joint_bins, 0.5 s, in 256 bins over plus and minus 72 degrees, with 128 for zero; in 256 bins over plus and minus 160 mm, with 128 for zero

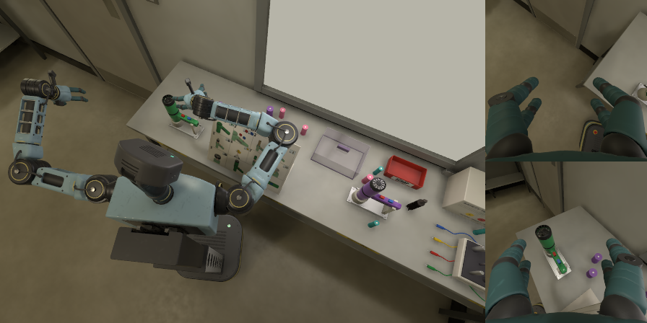R joints 97 35 -82 115 -121 63 -36, 526 29 1141, 66 47 -59, 58 -81 0, 112, tips 19 -66 131, 19 66 131, -19 65 131, -19 -66 131. L joints 111 89 -92 89 -98 79 -76, 501 570 1110, 49 13 -86, 26 -97 0, 78, tips 19 47 132, 19 -48 131, -19 -48 131, -19 48 132. Torso joints 701. Base. Camera -142 -283 1997, 40 6 -91, 10 -100 -2

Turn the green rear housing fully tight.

127 161 127 145 124 131 134 255 128 128 128 128 128 128 128 128 128 128 128 128 128 104 122 132 134 139 156 120 128 128 128 128 129 128 128 128 128 128 127 128 129 128 128 128
